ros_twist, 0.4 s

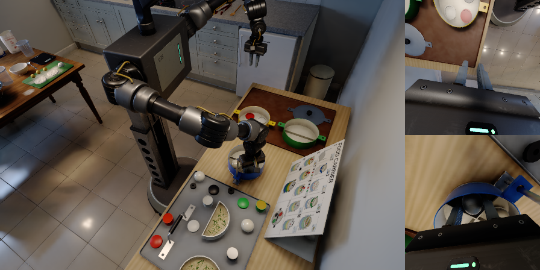R 558 -114 37, 0 0 -100, -75 -66 0, 43. L 403 395 293, 0 0 -100, -99 15 0, 22. Base. Camera 669 -748 1013, -33 58 -75, 91 42 -7

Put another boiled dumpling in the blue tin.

right_twist: {linear: {x: 0.000, y: 0.001, z: -0.001}, angular: {x: 0.00, y: 0.00, z: 0.00}}
right_gripper: {position: 0.056}
left_twist: {linear: {x: 0.000, y: 0.000, z: 0.000}, angular: {x: 0.00, y: 0.00, z: 0.00}}
left_gripper: {position: 0.022}
cmd_vel: {linear: {x: 0.000, y: 0.000}, angular: {z: 0.000}}
